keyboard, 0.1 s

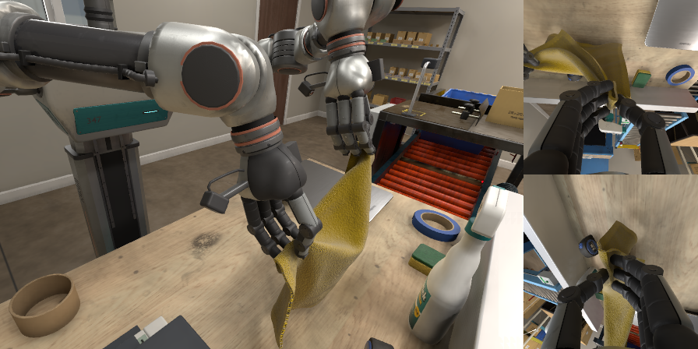R 65 256 285, 38 91 -14, -64 37 67, 4, tips 0 -11 146, 23 8 147, 0 10 147, -23 7 147. L 185 161 444, 28 93 -25, 67 0 74, 4, tips 0 12 145, 23 -6 146, 0 -10 147, -23 -7 146. Camera 445, 4 46 89, 100 -8 0

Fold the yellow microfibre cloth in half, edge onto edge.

R> a4 f6 w5 i1 j1 x4 L> a9 f11 w8 x4
